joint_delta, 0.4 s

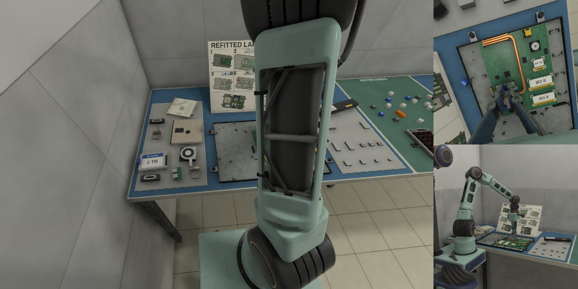R joints -19 25 -51 112 23 54 48, 429 -165 904, 0 0 -100, -100 1 0, 10. Torso joints 269. Base. Head -6 52. Camera -5 127 1399, 61 -6 -79, -10 -99 0

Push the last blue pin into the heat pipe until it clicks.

R511515511504514486489490
